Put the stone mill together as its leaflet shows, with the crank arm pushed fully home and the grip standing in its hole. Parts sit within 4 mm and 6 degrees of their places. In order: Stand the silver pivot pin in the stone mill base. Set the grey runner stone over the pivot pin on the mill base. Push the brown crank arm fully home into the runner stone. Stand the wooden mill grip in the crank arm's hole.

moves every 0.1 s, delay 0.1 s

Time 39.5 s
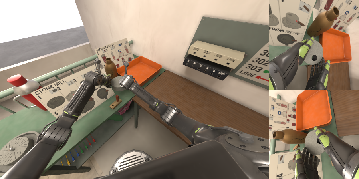C549 R464611374418540541558559556028t556604574i527641600m505653603r482645597l460625583e548609304 L468610375578544545562438452028t556396574i527359600m506346601r482355597l460377585e418601274 E485548

R465486469501482507500i496496503m501488511 L502489476502494493500i498497496r508524519
R466488468501481507500i496496504m501488511r507477519 L502491477502494493500i502500500m499522518
R467489468501481508500 L503492478503494493500i503501502
R468492466501482508500 L503494478503494493500i503502503m498522518r506524519
R468493465501482507500 L502495477503494493500m497521517r505524519
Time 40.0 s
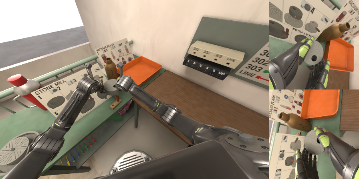C548 R455609361411541521544560567029t556604574i527643597m505654601r481646597l460625583e548609304 L459608363566544561572438468030t556396574i525355595m508348603r484355598l460377585e413605265 E485548

R468495464500481507500r508476520 L502497477503493494500
R469496463499481508500r508475520e498501498 L502499477503493494500m496521517
R471499462499481508500m501487513 L503502478504493494500m496520517r505524519
R472501461499481507500 L502504479504493494500e499511479
R472506461499482507500i496495506 L502508480504493493500r506523519
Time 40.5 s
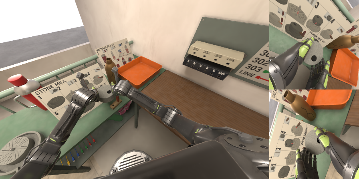C548 R447612347408540500527561574029t556604574i527643597m504654601r481646596l460625583e549610303 L450611350550545574577438485029t556396574i527356597m506347603r483355598l460377585e411611255 E485548

R472508461499482507500r509474520 L501511480505494494500m497520517
R473510460498482507500 L501512481505494494500m497520517e509516471
R473510460498482508500i497495505 L500512482505493494500e520521468
R473510460498482508500i497496504m501486513r509474520 L499511483506492495500m497520517r507524519e528523465
R472508460498482507500i498496504 L498510483506492495500e531520465
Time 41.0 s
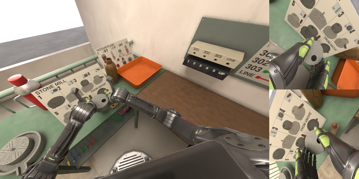C548 R440622331411540478508561579029t556604574i526643598m504654602r482645596l460625583e549613300 L441621335532546583578438504030t556396574i527356597m505347602r482355597l460377585e417621237 E485548

R472508459497482507500 L496509484506492496500e530516465
R471507459497482507500r509474521 L494508485507492496500e527512468
R473507460496483507500 L494508488507493496500e525509470
R475506462496484506500 L496508491507494496500e520506474
R478505467496487506500i498496504r508473521 L499506495507495497500r508524519e517503480
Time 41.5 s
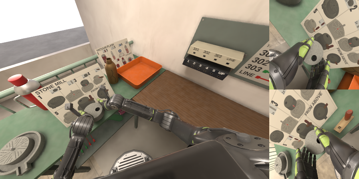C548 R432629320418540460492561579029t556604574i526643597m505654602r482646597l460625583e546613299 L433629324515546588576438519030t556396574i527356597m504347602r481355597l460377585e428626222 E485548

R481503471496489507500 L502505499507497497500e513502485
R485503475496491506500 L505504504m498520516e510501489
R488503478i498497503 L507503508e509501492
R490502481496494506500 L508502508r509524518
R492502484m500486513 L507502507507503497500m498520517
